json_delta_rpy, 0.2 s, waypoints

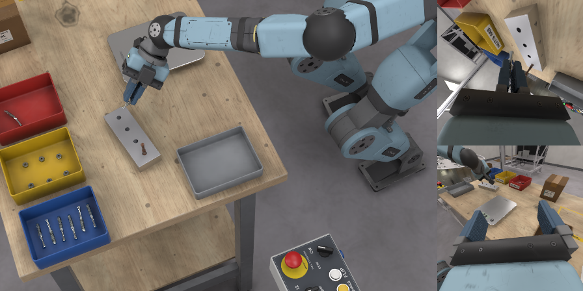R 554 -267 220, 79 61 -7, 61 -77 19, 94. L 829 142 111, 67 29 -68, -72 48 -50, 7. Camera 965 1099 1516, -17 -47 -87, -92 38 -3

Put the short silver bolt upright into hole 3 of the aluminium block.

{"right": {"position": {"x": -0.1, "y": 0.2, "z": -0.2}}, "left": {"position": {"x": 6.2, "y": 8.5, "z": -4.2}, "rotation": {"roll": 12.7, "pitch": 6.1, "yaw": -9.4}, "grip": 0.00}}
